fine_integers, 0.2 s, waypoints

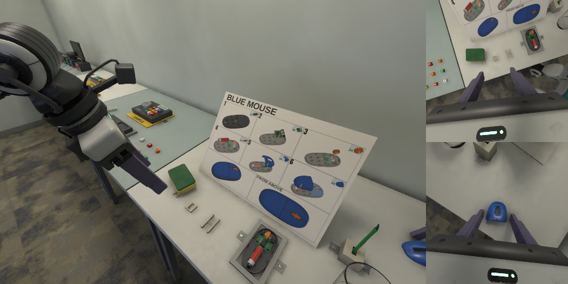R 373 -512 858, 8 33 -94, 97 -24 0, 74. L 425 144 1047, 24 -29 -93, -76 -64 0, 74. Base. Camera 158 3 1329, 81 3 -59, 3 -100 0
37311,-51210,85774,-22811,-17939,-4055,7437,42478,14389,104691,26595,-12366,5207,7393,0,0,0

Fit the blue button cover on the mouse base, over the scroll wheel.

37299,-51218,85789,-22813,-17938,-4055,4937,42474,14374,104676,26609,-12368,5209,7393,-4,8,1
